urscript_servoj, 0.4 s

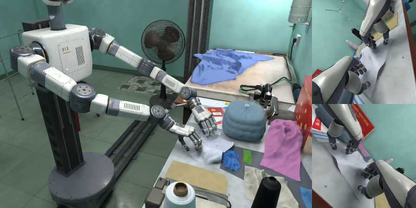R joints 68 -2 -90 36 -164 29 -120, 794 36 801, 43 -4 -90, 85 34 39, 30, tips 14 25 124, 21 70 125, 4 71 126, -12 72 122, -27 74 109. L joints 60 20 -59 41 87 -24 -51, 805 172 801, 44 -4 -90, -67 65 -35, 31, tips 14 -25 124, 21 -71 125, 4 -71 125, -12 -72 122, -28 -74 109. Torso joints 661. Base. Camera 1114 -771 1484, -47 74 -47, 84 54 0
servoj([1.1892, -0.0435, -1.5748, 0.6308, -2.8692, 0.5133, -2.0901]) # right
rq_move(175) # right
set_thumb([0.014, 0.025, 0.124]) # right
set_index([0.021, 0.070, 0.125]) # right
set_middle([0.004, 0.071, 0.126]) # right
set_ring([-0.012, 0.072, 0.122]) # right
set_little([-0.027, 0.074, 0.109]) # right
servoj([1.0397, 0.3558, -1.0365, 0.7170, 1.5153, -0.4248, -0.8984]) # left
rq_move(173) # left
set_thumb([0.014, -0.025, 0.124]) # left
set_index([0.021, -0.071, 0.125]) # left
set_middle([0.004, -0.071, 0.125]) # left
set_ring([-0.012, -0.072, 0.122]) # left
set_little([-0.028, -0.074, 0.109]) # left
set_torso([0.661])
set_base([0.000, 0.000, 0.0000])

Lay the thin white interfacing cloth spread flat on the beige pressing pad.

servoj([1.2081, -0.0280, -1.5884, 0.6444, -2.6668, 0.5149, -2.2455]) # right
rq_move(156) # right
set_thumb([0.016, 0.019, 0.125]) # right
set_index([0.021, 0.071, 0.125]) # right
servoj([1.0590, 0.3717, -1.0909, 0.7461, 1.4485, -0.4836, -0.7393]) # left
rq_move(160) # left
set_thumb([0.016, -0.020, 0.125]) # left
set_base([0.000, 0.000, -0.0001])
